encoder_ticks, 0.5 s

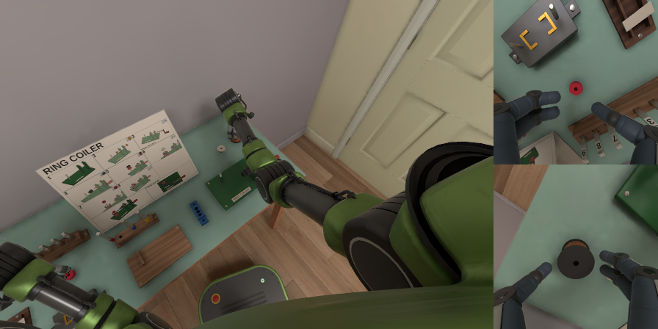R joints -7 37 62 -24 -68 -141, 739 -184 59, -1 0 -100, -87 50 1, 69, tips 0 -44 144, 12 43 145, -12 43 145. L joints 43 -4 124 -17 -83 -157, 343 512 79, 0 0 -100, 35 94 0, 40, tips 0 29 129, 12 -28 130, -12 -28 131. Torso joints 600. Base. Camera 100 -21 792, 51 -17 -84, -32 -95 0
1971,2471,2755,1773,1279,448,69,0,-44,144,12,43,145,-12,43,145,2542,2000,3462,1858,1101,260,40,0,29,129,12,-28,130,-12,-28,131,600,0,0,2048

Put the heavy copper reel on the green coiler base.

1972,2468,2705,1762,1329,473,69,0,-44,144,12,43,145,-12,43,145,2542,2000,3462,1858,1101,260,40,0,29,130,12,-28,130,-12,-28,130,600,0,0,2048
